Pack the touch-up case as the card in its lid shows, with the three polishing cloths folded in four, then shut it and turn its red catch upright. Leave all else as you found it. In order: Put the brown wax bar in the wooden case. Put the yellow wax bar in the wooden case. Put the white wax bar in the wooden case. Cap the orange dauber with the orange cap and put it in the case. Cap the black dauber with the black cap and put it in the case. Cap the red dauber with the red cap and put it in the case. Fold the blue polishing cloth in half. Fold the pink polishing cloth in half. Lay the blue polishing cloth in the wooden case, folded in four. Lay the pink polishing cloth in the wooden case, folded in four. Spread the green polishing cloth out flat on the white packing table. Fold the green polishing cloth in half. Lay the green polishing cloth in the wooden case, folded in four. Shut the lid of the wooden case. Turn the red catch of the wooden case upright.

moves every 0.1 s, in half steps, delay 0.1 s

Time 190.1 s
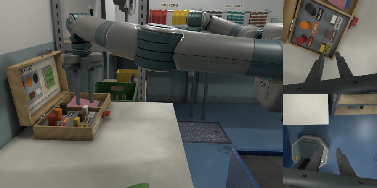C518 R564570541500600500518500598040e599506621 L454575446500600501586500550035e512516390

B482497541
B489498525
hold
hold
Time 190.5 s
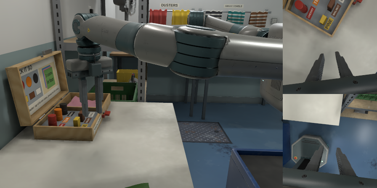C518 R563570532500600500507500600040e587506613 L463575426500600501581500559035e530517374

hold
hold
hold
hold
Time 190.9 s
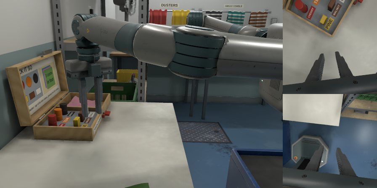C518 R562570532500600500507500600040e587506613 L463575426500600500581500559035e530517374

hold
hold
R495500479496502501500
R491502458491504503500
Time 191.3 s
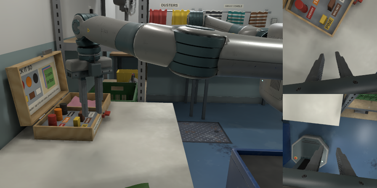C518 R562570532500600500507500600040e587506613 L463575426500600500581500559035e530517374

R480504426487506504500
R474504402483508505500
R467506383479510505500e427498449
R464506374475510506500e428500443
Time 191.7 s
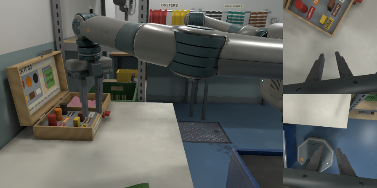C518 R559571519498600492511508599040e578505607 L463575426500600500581500559035e530517374

R463506372475510506500
R463506370474510508500
R463506370472510508500
R463506370472512508500e434520436
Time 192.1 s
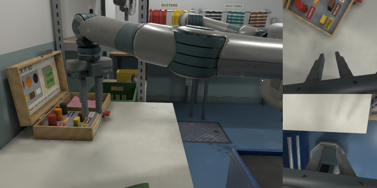C518 R553572502494598481516520597040e570505600 L463575426500600500581500559035e530516374

R463504370473512506500e436520434
R463504370473512506500e439518431
R461504370474512508500
R461506370474510508500
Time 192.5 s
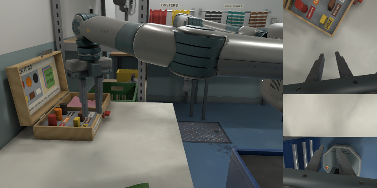C518 R547573480490594467521535591040e557508586 L463575426500600500581500559035e530516374

R463504370474510508500
R463504372472510508500
R463504372472512508500
R461504372472512508500e454542425
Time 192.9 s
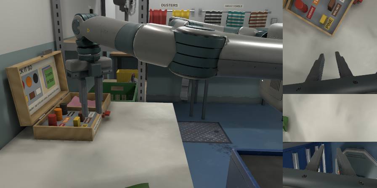C518 R541574460484588455525547585040e548514574 L463575426500600500581500559035e530516374

R461506372474512508500
R460508374474512508500
R460510374474512508500
R458512375474512510497
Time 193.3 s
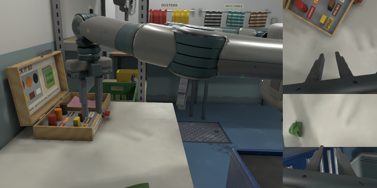C518 R535575443479582447528557577040e543518564 L463575426500600501581500559035e530517374

R458512375476512510500
R458514377476512510500
R457516379478512510500e479570409
R455520381478512512500e484574412
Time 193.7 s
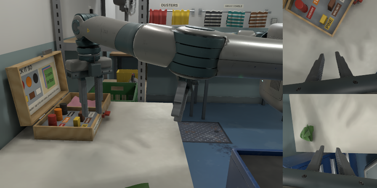C518 R529578423473574439530567568037e538528550 L463575426500600501581500559035e530517374

R455522381478512512500e489574407
R455524381478514512496e495582408
R455524383478514512500e500582403
R455524383478514512500
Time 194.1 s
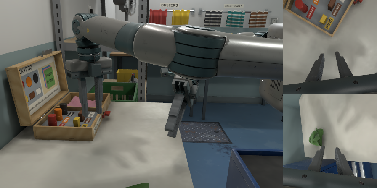C518 R521582402464564432530577557033e536541532 L463575426500600501581500559035e530516374

R456526387480512513500
R457526393482512511500
R459530408487510508500
R460532422491506507500
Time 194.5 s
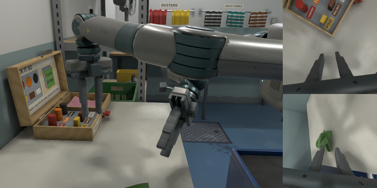C518 R515586387457556429529583548033e537550521 L463575426500600501581500559035e530517374

R466534439
R471530455
R480520472
hold
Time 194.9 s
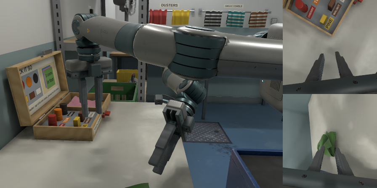C518 R510592376455553428528585545033e539557510 L463575426500600501581500559035e530517374

hold
R500500500
hold
hold
R497504495
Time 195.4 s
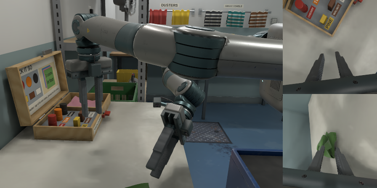C518 R509592376455553428528585545033e540557509 L463575426500600501581500559035e530517374

R492508487
R487514480
R486516477
R486516477
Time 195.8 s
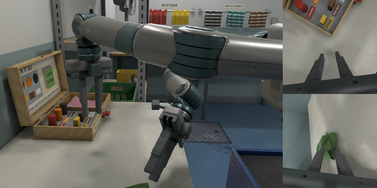C518 R507594373455553428528585545033e540558506 L463575426500600501581500559035e530517374

R486516477
R486516477
R487514480
R492510485
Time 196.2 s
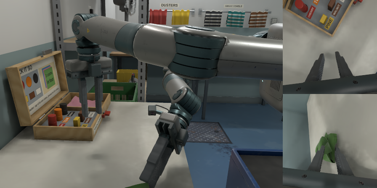C518 R505597370455553428528585545033e541559503 L463575426500600501581500559035e530517374

hold
R498500498
hold
hold
hold
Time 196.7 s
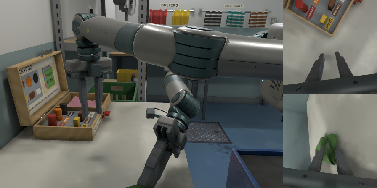C518 R504598368455553428528585545033e542559501 L463575426500600501581500559035e530517374

R502498500500500500493
hold
hold
R504498503500500500493
hold
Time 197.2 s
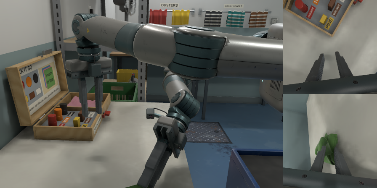C518 R504598368455553428528585545026e542559501 L463575426500600501581500559035e530517374

R504496503500500500493
hold
R502496502500500500496
hold
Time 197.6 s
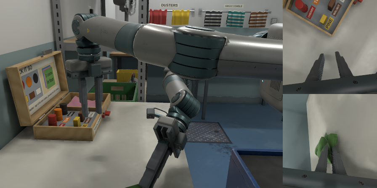C518 R504598368455553428528585545007e542559501 L463575426500600501581500559035e530517374

R502498502500500500497
hold
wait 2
R502498500500500500497
hold
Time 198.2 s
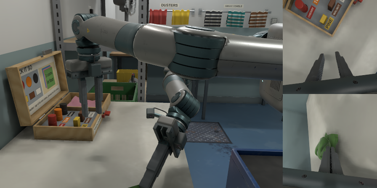C518 R504598368455554428529584545002e542559501 L463575426500600501581500559035e530517374

hold
R502496502500500502504
hold
hold
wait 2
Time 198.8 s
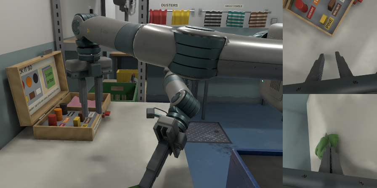C518 R504598368455553428528585545002e542559501 L463575426500600501581500559035e530517374

R507486509
R511474518498500500500
R513460529e487476528
R514454535e486472534
R516450537
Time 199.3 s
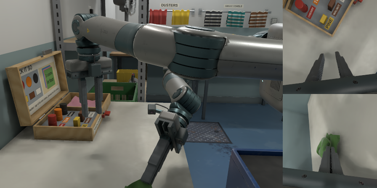C518 R505595371455553428528585545002e541558503 L463575426500600501581500559035e530517374

R517452541
R518454550502500498500
R518458562
R516466576505500497500
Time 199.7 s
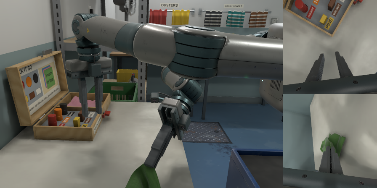C518 R507587377455553428528585545002e539554509 L463575426500600501581500559035e530516374

R514476586505500497500
R513482593507500495500
R512486597507500495500
R512486599507500495500
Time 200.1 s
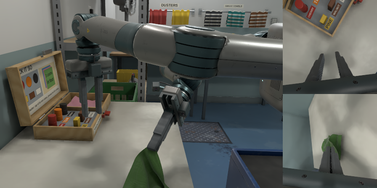C518 R509584390456556430530583547002e537550520 L463575426500600501581500559035e530516374

R512488599507500495500e499466589
R512490599507500495500e502464587
R512492599509500495500e505466590
R514496600509498495500
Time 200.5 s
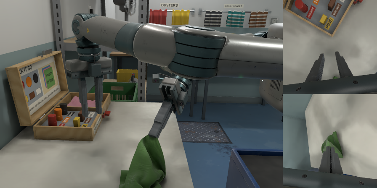C518 R510582405457559432532581550002e537545534 L463575426500600501581500559035e530516374

R514498600507498495500
R516502600507500495500
R516504600507500495500
R516506600507500495500
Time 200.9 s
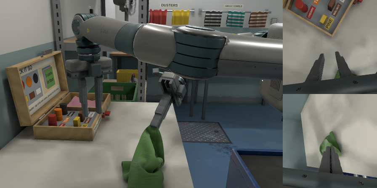C518 R512582420459563434534578553002e538542548 L463575426500600501581500559035e530516374

R516508600507500495500e527478590
R518508600507500495500
R518508598507500495500
R518510598509500495500
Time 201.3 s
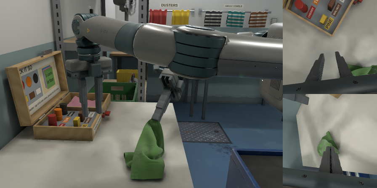C518 R514583436460566436535575555002e542539562 L463575426500600501581500559035e530516374

R516510596509500495500
R519510594507500495500
R517512590507500495500
R520512588507500495500e544482576
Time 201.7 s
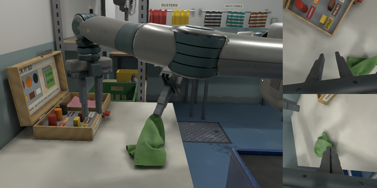C518 R516585451461569439537572558002e548537575 L463575426500600501581500559035e530516374

R520512587507500495500e545478572
R520512587507500495500
R520514585507500495500
R520512585507500497500
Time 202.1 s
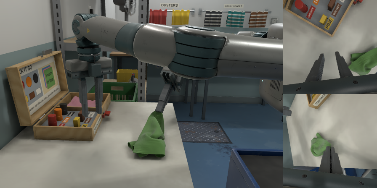C518 R519587464463572441539570561002e555534586 L463575426500600501581500559035e530517374

R520512585507500495500
R520514585
R521514583507500495500
R518512574e552488551
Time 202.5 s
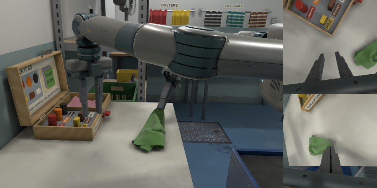C518 R522590479465575444540567563002e566533599 L463575426500600501581500559035e530517374

R516508562505500497500e544484542
R511504540
hold
hold
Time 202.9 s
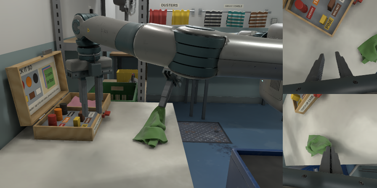C518 R524591486466576445541565564002e571531604 L463575426500600501581500559035e530517374

R502500502
R502500500502500500500
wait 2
L515504507500494500500
L530512515500486500500
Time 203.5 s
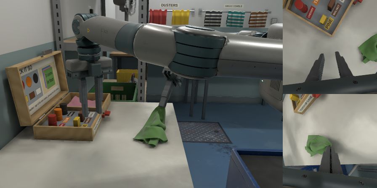C518 R524591487466576445541565564002e571531605 L463575426500600500581500559035e530517374

L552524529500474500500
L569532538500466500503
L580538546500458500500
L587540549500456500500
